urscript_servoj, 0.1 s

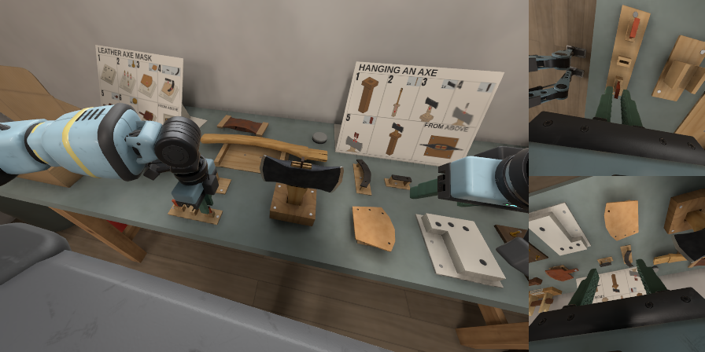R joints 126 58 -84 137 78 -90 76, 434 -223 218, 49 1 -87, -3 100 -1, 64. L joints 109 56 -93 125 84 -85 -19, 403 236 58, 0 -1 -100, 100 4 0, 15. Torso joints 435. Base. Head 15 48. Camera 174 20 484, 64 17 -75, 25 -97 0
servoj([2.2007, 1.0152, -1.4690, 2.3829, 1.3661, -1.5724, 1.3297]) # right
rq_move(107) # right
servoj([1.8993, 0.9815, -1.6237, 2.1765, 1.4688, -1.4894, -0.3315]) # left
rq_move(219) # left
set_torso([0.435])
set_base([0.000, 0.000, 0.0000])
set_head([0.2544, 0.8432])

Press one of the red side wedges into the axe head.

servoj([1.8818, 0.9800, -1.6306, 2.1736, 1.4473, -1.4763, -0.3315]) # left
